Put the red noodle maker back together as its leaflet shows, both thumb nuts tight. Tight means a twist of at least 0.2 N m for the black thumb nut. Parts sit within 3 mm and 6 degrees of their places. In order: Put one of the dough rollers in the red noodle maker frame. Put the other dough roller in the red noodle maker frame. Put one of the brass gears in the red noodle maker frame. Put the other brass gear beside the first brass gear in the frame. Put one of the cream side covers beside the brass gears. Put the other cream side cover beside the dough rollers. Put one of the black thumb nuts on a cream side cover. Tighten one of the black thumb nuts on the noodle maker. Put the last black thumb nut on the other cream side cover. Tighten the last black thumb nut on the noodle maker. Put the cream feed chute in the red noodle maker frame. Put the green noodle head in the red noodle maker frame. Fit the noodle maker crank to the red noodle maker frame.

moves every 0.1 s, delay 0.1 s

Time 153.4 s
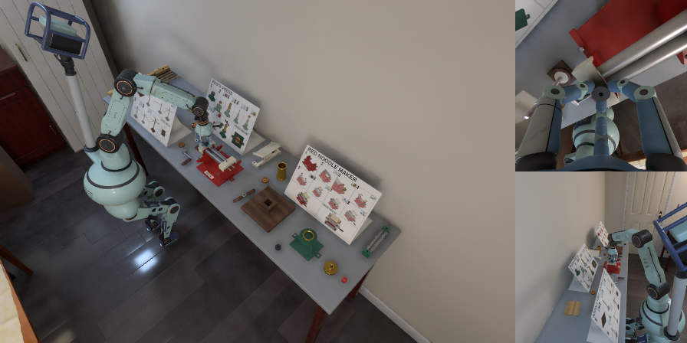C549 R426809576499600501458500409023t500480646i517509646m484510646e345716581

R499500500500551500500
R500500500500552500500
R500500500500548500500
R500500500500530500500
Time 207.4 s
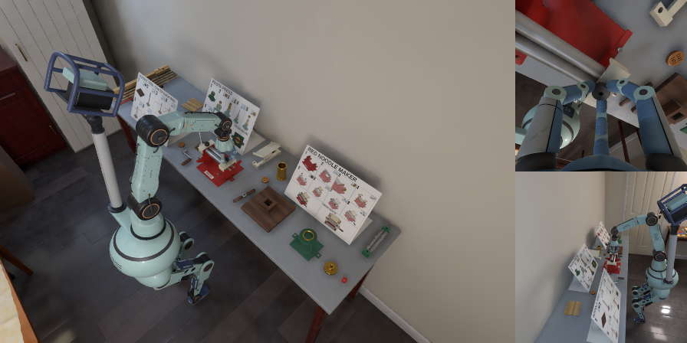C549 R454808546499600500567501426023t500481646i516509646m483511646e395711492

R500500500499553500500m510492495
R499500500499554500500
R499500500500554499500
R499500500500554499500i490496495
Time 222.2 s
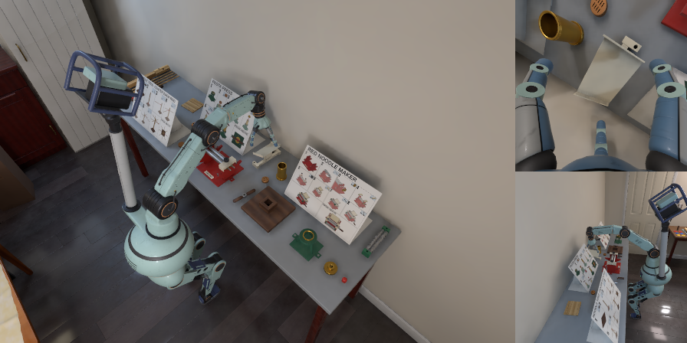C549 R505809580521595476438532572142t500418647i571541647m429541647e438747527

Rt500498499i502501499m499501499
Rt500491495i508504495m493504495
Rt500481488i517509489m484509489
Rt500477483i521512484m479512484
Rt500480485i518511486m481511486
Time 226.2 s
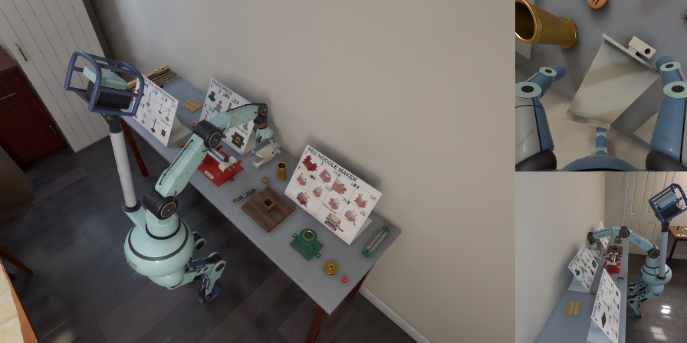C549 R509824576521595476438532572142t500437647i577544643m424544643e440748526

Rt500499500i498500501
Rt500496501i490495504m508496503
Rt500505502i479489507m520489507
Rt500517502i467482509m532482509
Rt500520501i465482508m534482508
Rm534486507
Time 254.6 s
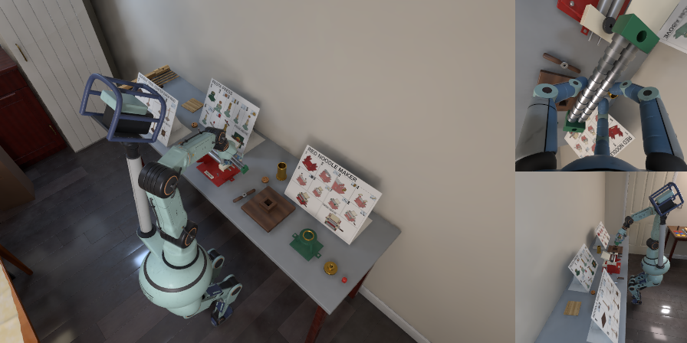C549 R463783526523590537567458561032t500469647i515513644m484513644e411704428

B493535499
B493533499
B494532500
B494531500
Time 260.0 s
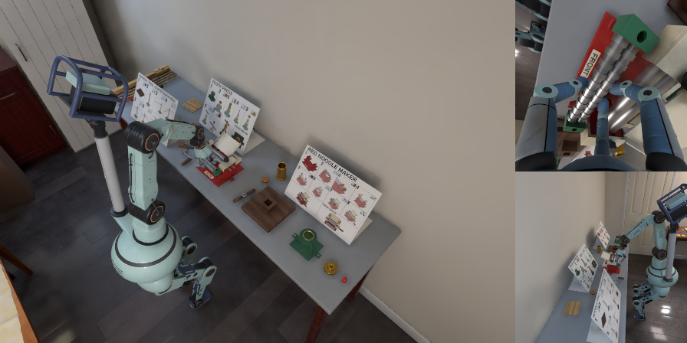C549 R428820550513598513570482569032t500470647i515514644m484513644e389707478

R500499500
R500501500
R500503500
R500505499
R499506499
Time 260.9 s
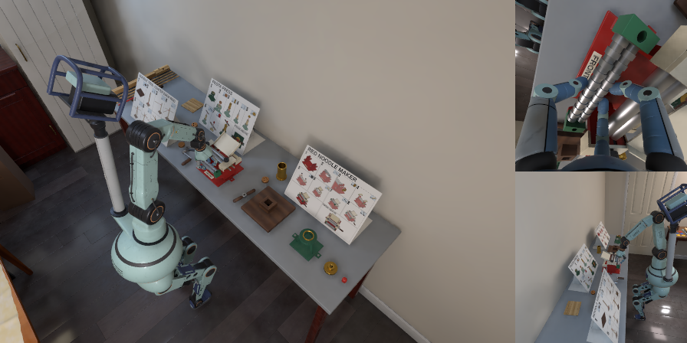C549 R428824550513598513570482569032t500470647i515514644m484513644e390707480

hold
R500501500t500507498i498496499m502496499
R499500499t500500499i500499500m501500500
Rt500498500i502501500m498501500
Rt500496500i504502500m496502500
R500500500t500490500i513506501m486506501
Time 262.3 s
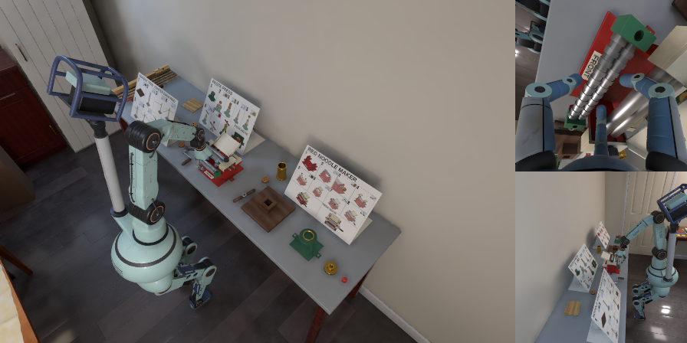C549 R428822549512598513571482569062t500460647i534520646m467520646e390707480

R494481497500500501500
R488483495499501501500t500506500i496497500
R480488493499503502500t500504500i496498500m504498500
R472495490499506504500t500504499i497498499m503498499
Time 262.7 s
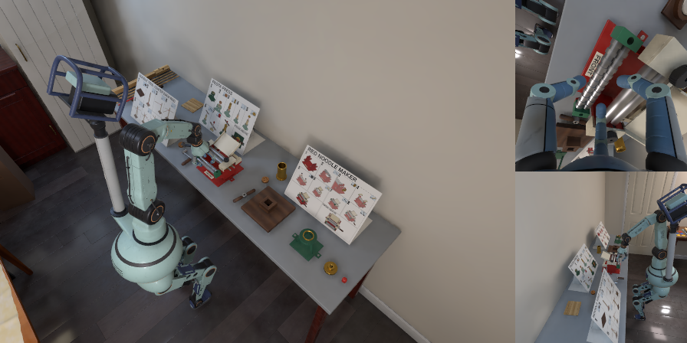C549 R424814548512599512572483568052t500467647i530517646m470517646e386705474

R465501488499509505500t500509497i490494497m510494497
R460506488499512505500t500503499i497498499m503499499
R459508490498516506500t500506498i493496498m507496498
R459509493497521507500t500496502i504502502m496502502
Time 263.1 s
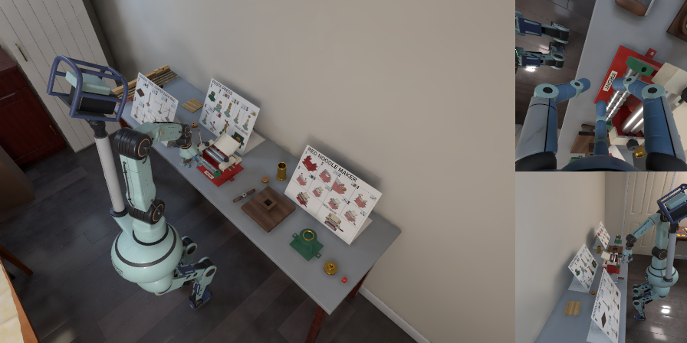C549 R408815543507599509582489556038t500473645i523513645m477513645e383704467

R463509498497526506500
R467509504497529505500
R473510510497532505500
R480509516497534503500t500499500
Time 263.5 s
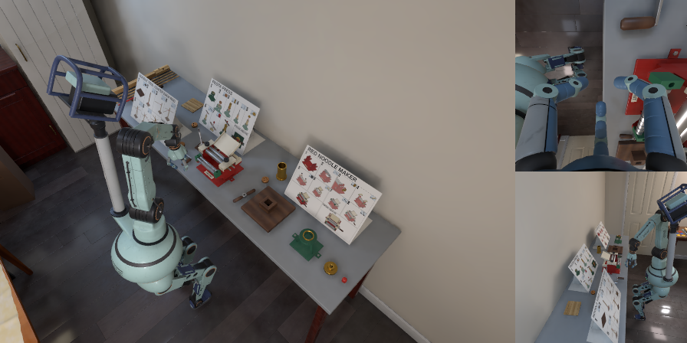C549 R392819542501600503598498519045t500470647i527515646m474515646e385705469

R486509522497535502500
R492509527498535501500
R498509531499532501500
R502508532500529500500
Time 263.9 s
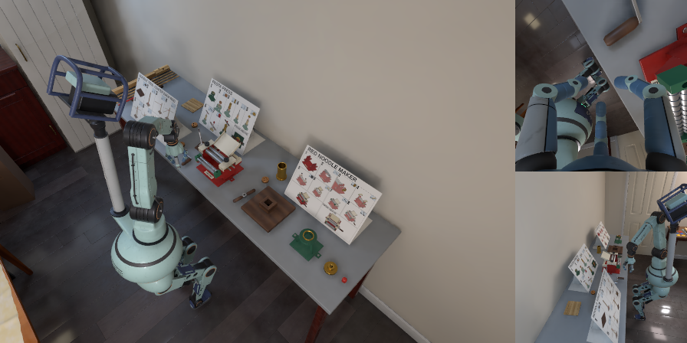C549 R387823552499600498594500467046t500469647i527515647m473515647e386707482

R506507530501524499500
R507506528502518499500
R507504523502513500500
R506503516501509500500
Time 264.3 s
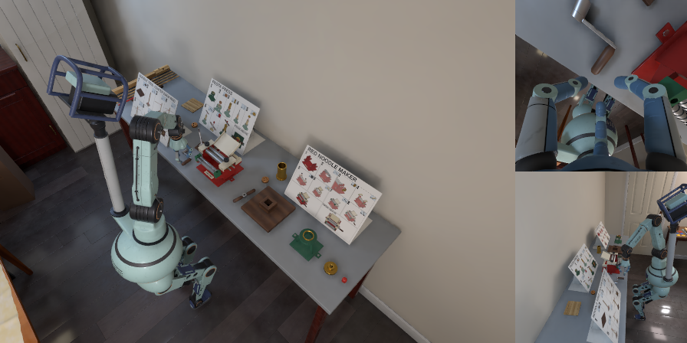C549 R389826566499600499578500438046t500469647i527515647m473515647e387711495

R504502510501506499500
R503501507501504499500
R501501504
hold
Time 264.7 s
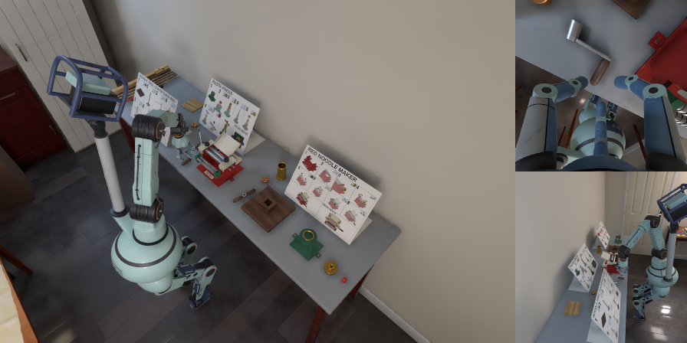C549 R391826570500600500572500431046t500469647i527515647m473515647e388713499

R500500500
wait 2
R500503500
R500508500
R500514499
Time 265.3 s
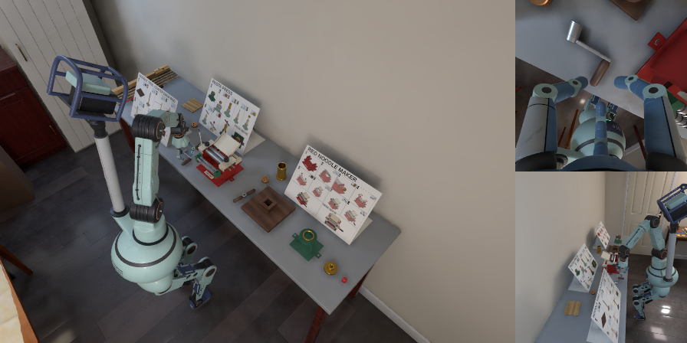C549 R391827570500600500573500431046t500469647i527515647m473515647e388713499

R500518499
R500521499500499500500
R500521500
R500518500
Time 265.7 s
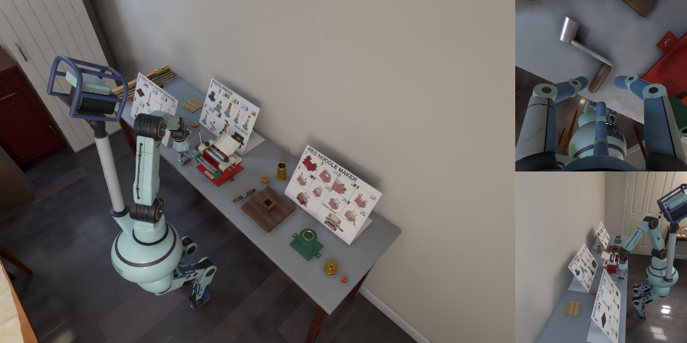C549 R391834570500600500573500432046t500469647i527515647m473515647e389716503

R500514499
R500508499
R500504500
hold
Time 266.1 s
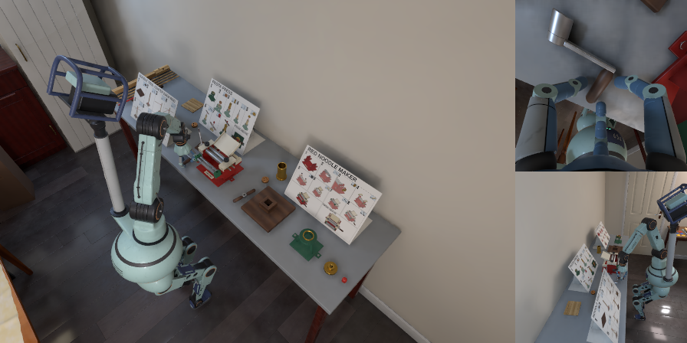C549 R391841569500600500573500432046t500469647i527515647m473515647e389718507

R500501500
hold
hold
Rt500506500i495497500m505497500
Rt500512500i490494500m510494500
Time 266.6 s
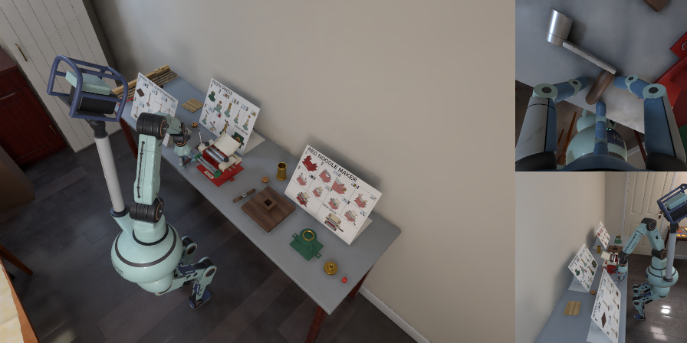C549 R391841569500600500573500432046t500469647i527515647m473515647e389718507

Rt500512500i489494500m511494500
Rt500513500i489494500m511494500
Rt500502498i497499498m503498498
Rt500507496i493495495m507494495
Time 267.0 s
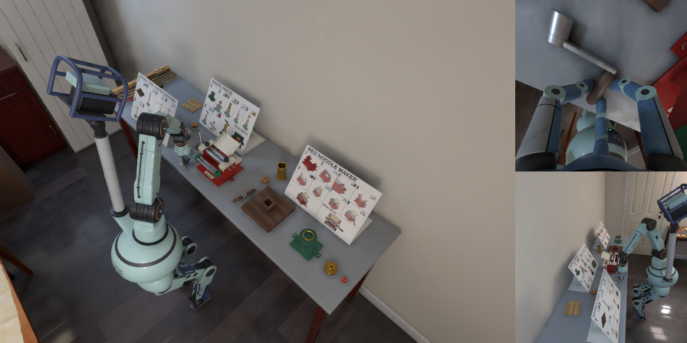C549 R391841570500600500573500432026t500479648i518511647m482511647e389718507

R500501500t500512492i488490491m512490491
Rt500514493i488490492m513490492
Rt500516493i490490494m511489493
Ri494490496m507490495
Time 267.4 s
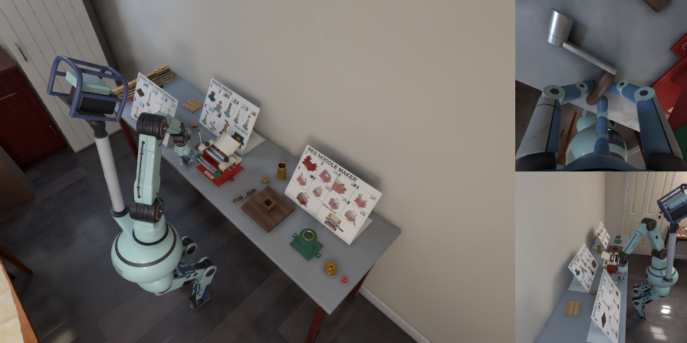C549 R391841570500600500573500432017t500479646i510510643m490510643e389718507

Rt500515494i496490497m504489497
Ri497489497m503489497
hold
R500499500t500516493m503488496
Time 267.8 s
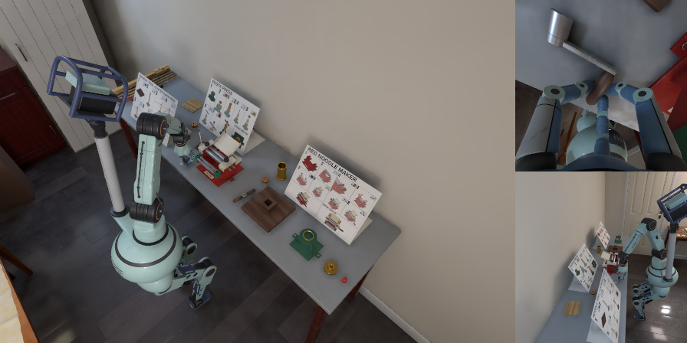C549 R391841570500600500573500432017t500479647i510509644m490509644e389718507

R500496500
R500492500i498489497m502488496
R500485500
R500477499500499500500t500516493i491493494m509493494
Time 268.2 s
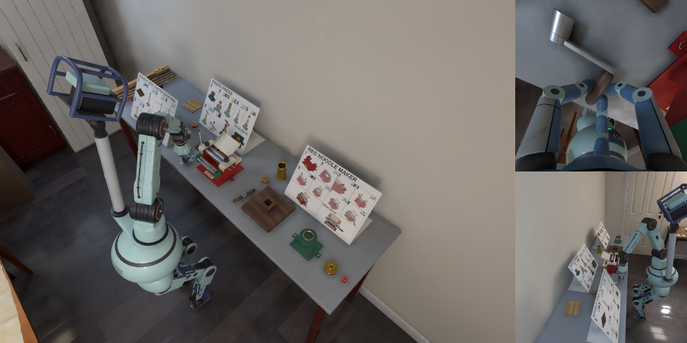C549 R391839570500600500573500432016t500478647i510508644m489508644e389717506

R498472494500497500500
R496471488500493500500
R497470483500488500500
R501468480500485500500
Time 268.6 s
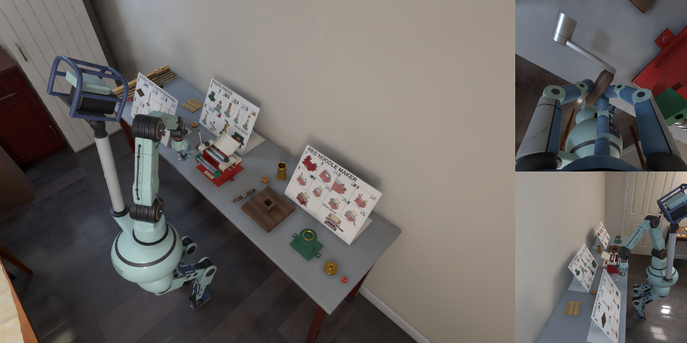C549 R390828567500600500577500436014t500479647i507509642m492509642e388712497

R511465482501483500500
R523462485502481499500
R535461486500481498500
R543464486498482498500
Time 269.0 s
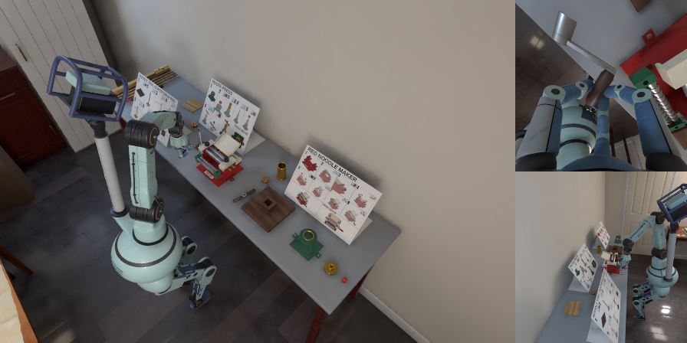C549 R395812559500600503591501458014t500479647i507509642m492509642e387707482

R551469486496483498500
R555475486495484499500
R559480485493484500500
R560485484493485501500
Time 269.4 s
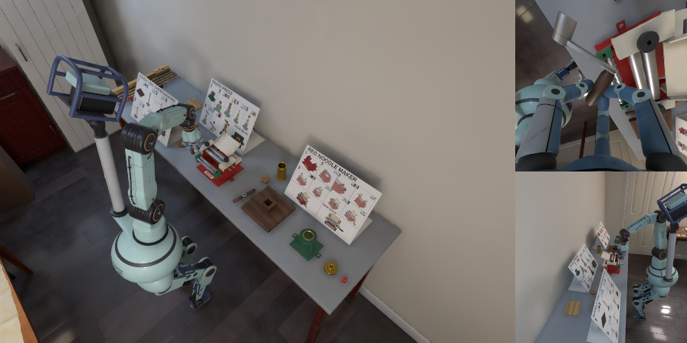C549 R419797552502600498599498487014t500479647i507509642m493509642e388706477

R560489484492485503500
R562492483492484504500
R562497484493483506500
R561502484493483507500
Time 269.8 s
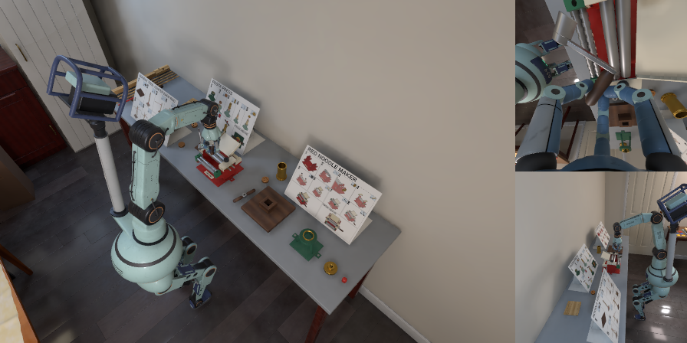C549 R442793545498599489600503508014t500479647i507509642m493509642e394709483

R560507484494483508500
R557511484496482510500
R553517485497481511500
R549524487497481512500
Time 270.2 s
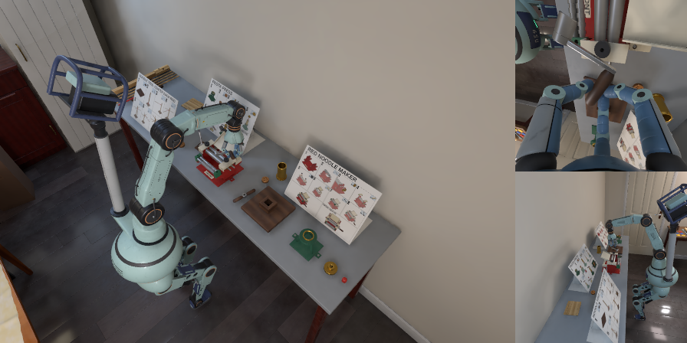C549 R467795538489598481593517533014t500479647i507509642m493509642e410718493

R541532489498481513500
R531538492499482513500
R519540496500486511500
R508538501500491508500
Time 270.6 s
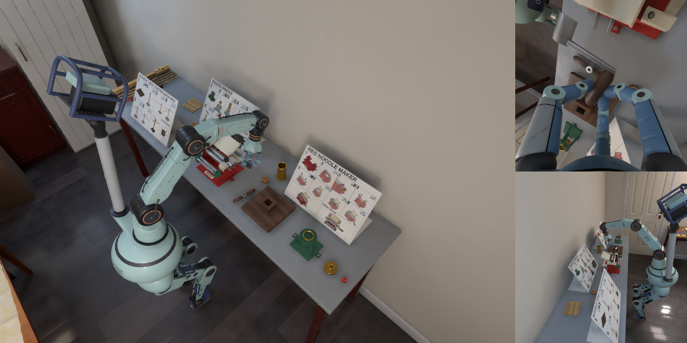C549 R486810533475593473572536559014t500479647i507509642m493509642e432738501

R501532503500495505500
R497524504500498502500
R496516504500499500500
R497509503
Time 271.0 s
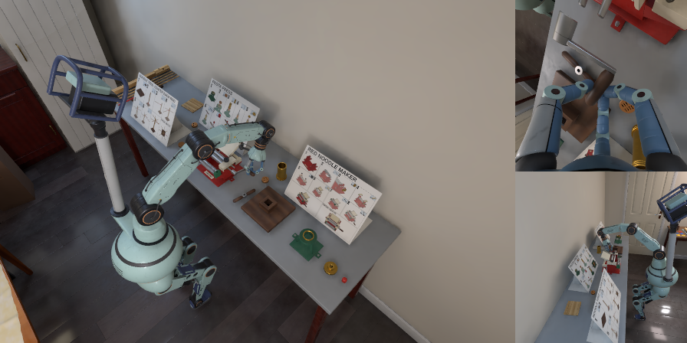C549 R486822534471591471565541564014t500479647i507509642m493509642e435743504

hold
hold
R500500500
hold
hold
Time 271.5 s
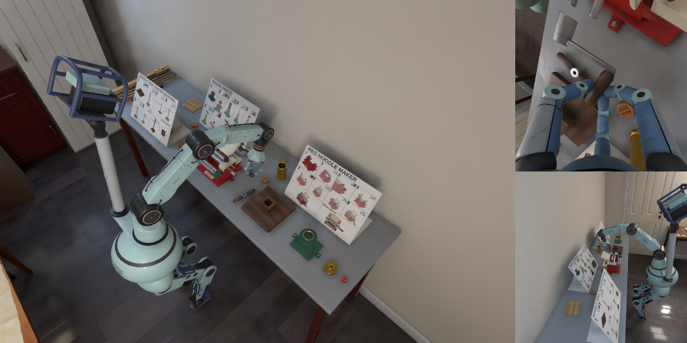C549 R485824535471591471565541564014t500479647i507509642m493509642e435743504

R499500501
R499500501501500501500
R499500502502500501500
R499500502503500501500
R498499502502500502500
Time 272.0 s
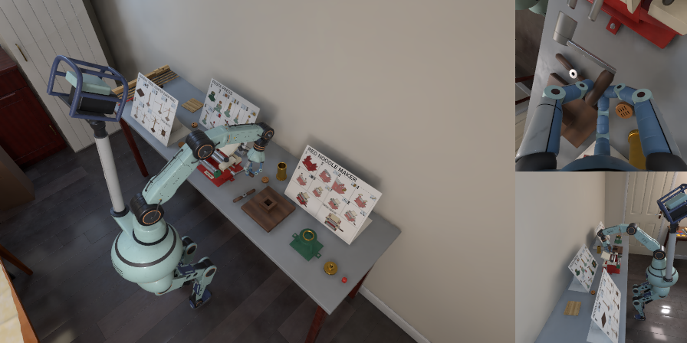C549 R485825536470592473565540565014t500479647i507509642m493509642e435743504

R498499502502500501500
hold
hold
hold
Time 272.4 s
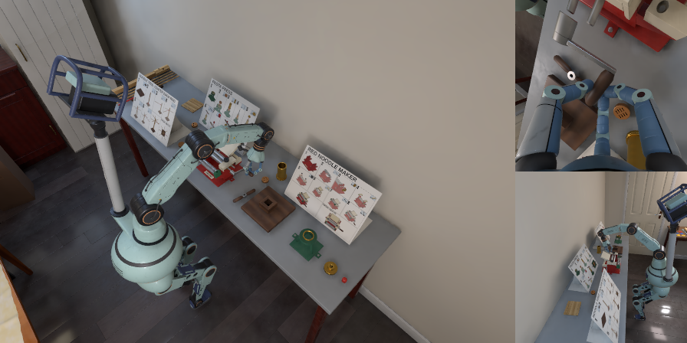C549 R484824536469592475564539566014t500479647i507509642m493509642e435742504

hold
R500500500
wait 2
R500500500500500501500
R499501501
R498501502499500501500
R497501503
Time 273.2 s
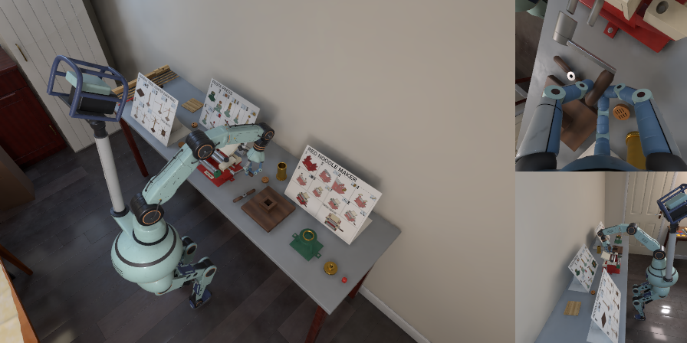C549 R484825536469592475564540566014t500479647i507509642m493509642e435743504

R496500504
R495500505
R496500504
R497500503
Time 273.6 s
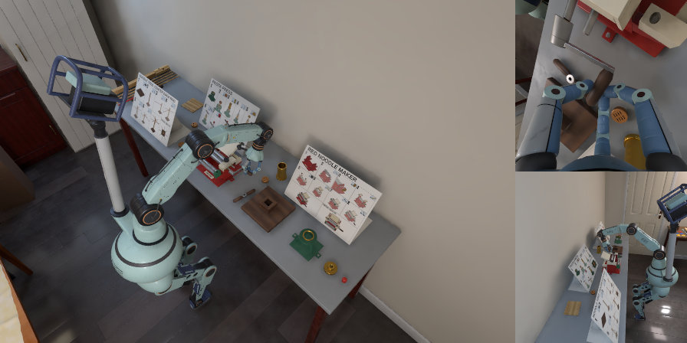C549 R482825538468591474564540566013t500479647i507509642m493510642e435743505

hold
hold
hold
R501500499
R502500498m504490496
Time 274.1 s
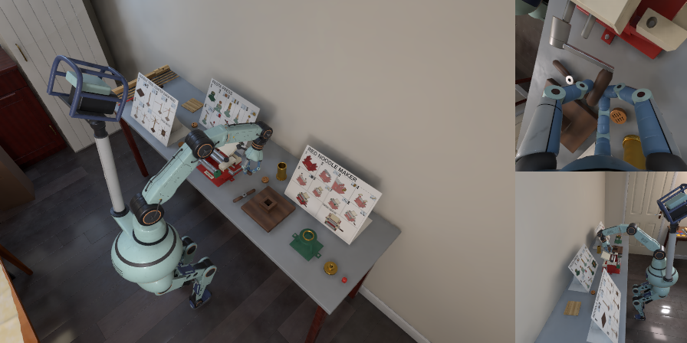C549 R482825539468591474564541566013t500479647i507509642m494510642e434743505

R503500496
R504500495
R504500496
R503500497
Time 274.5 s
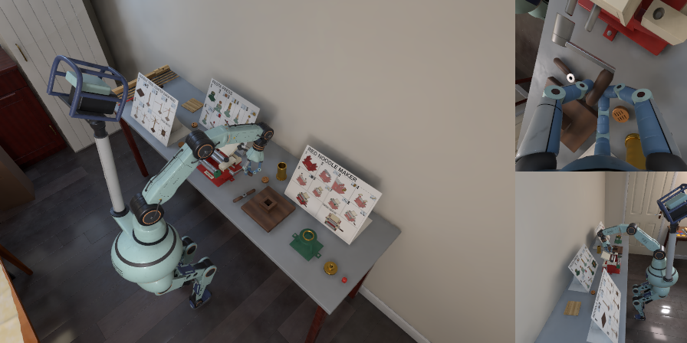C549 R483825537468591475564540565013t500479647i507509642m493509642e435743505

hold
R501499500
hold
R500500500
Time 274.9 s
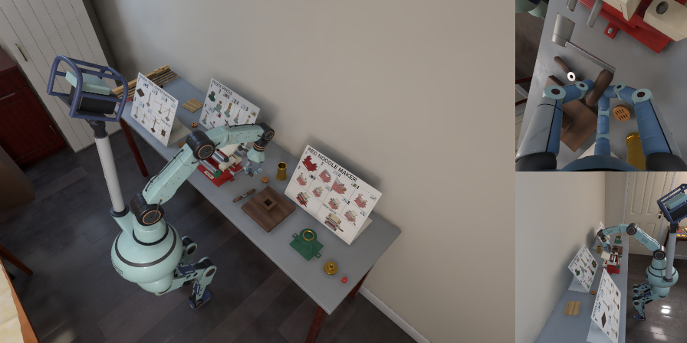C549 R484825536468591474564541565013t500479647i507509642m493509642e435743504

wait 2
R500499500
R501498500500501500500
R501498501500502500500
R500498502500502500500
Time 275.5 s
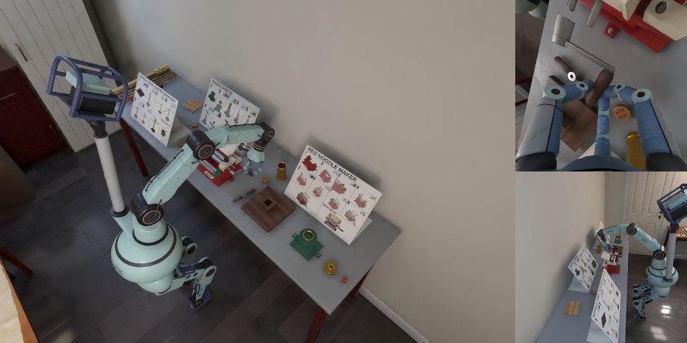C549 R484824536468591475565540565013t500479647i507509642m493509642e435743504

R499497503500502499500
R498497503
R497499503
R497500504
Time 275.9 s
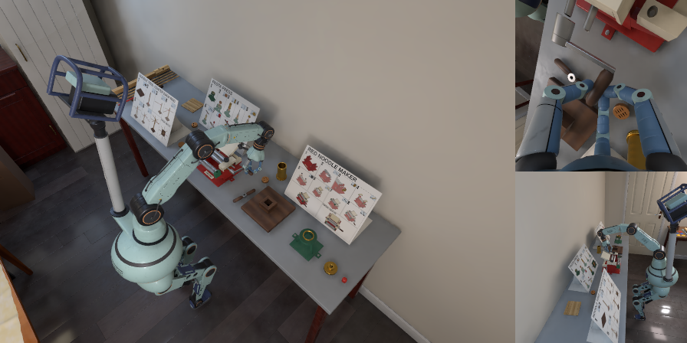C549 R484823538468592475566540563013t500479647i507509642m493509642e435743504

R497500504
Rm503490497
R499500501
hold
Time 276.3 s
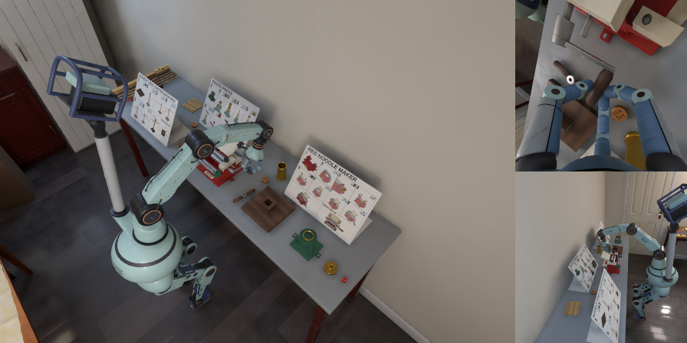C549 R483824539468592475566540563013t500479647i507509642m493509642e434743505

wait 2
R499499501
R497499503
R495500505
R495500506
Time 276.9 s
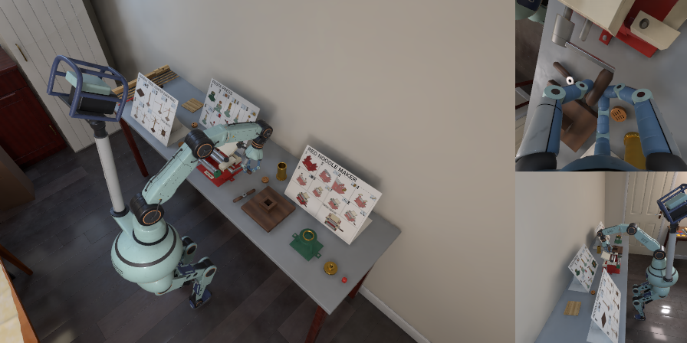C549 R482823540468592475566540563013t500479647i507509642m493509642e434743505

R495500505
R496500504
hold
hold
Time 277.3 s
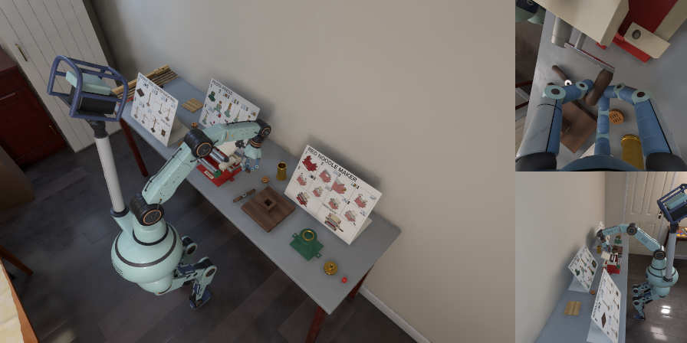C549 R480824542468592475566540563013t500479647i507509642m493509642e433742506

hold
R498504500
R497508498
R495511497
R494512496i495493496m504489495
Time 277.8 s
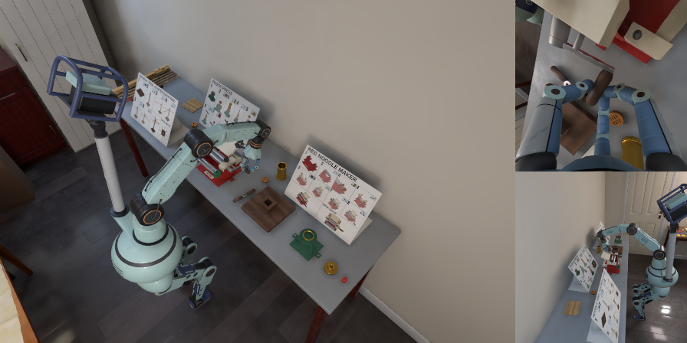C549 R479825541468592475566540564013t500479647i507509642m493509643e433742506

R494511496
R495509496m505487494
R496505497
hold
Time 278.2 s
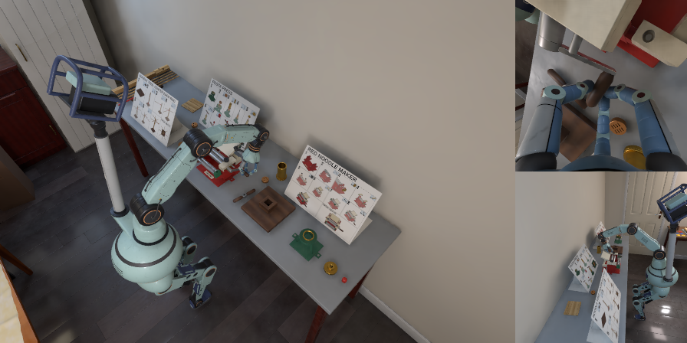C549 R478830540468592475566540563014t500480646i506510642m492510643e433741506

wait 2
Rt500507497i498495498m504494497
Rt500499500i499500500m501500500
Rt500498500i502501500m498501500
Rt500496500i504502500m496501500
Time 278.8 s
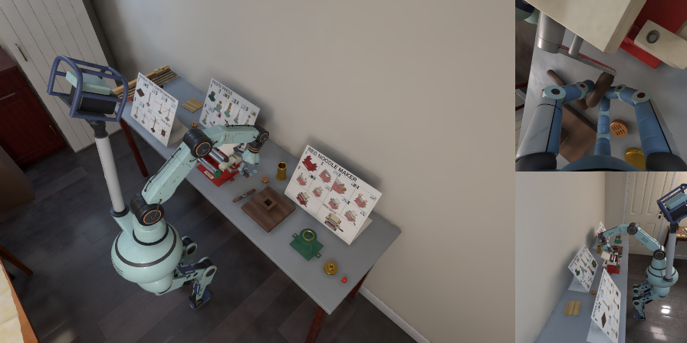C549 R477830539468592475566540563015t500480646i506511642m492511643e432741505

Rt500491500i512504502m489503501
Ri516503503m485504502
Rt500495500i514502503m487502502
Rt500499500m493501502
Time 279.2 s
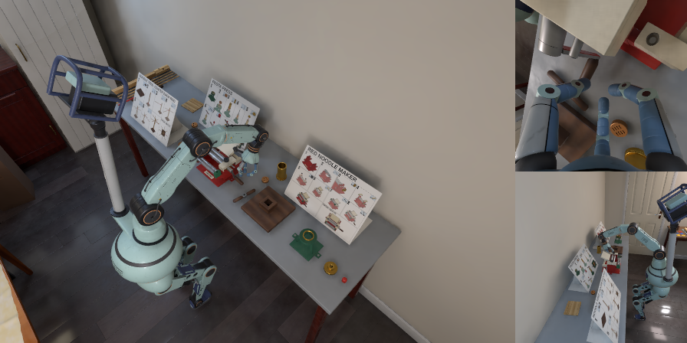C549 R477830539468592475566540563035t500471646i518514644m480515645e432741505

Ri504500501m497500501
Ri502500501m499500501
hold
Ri501500501
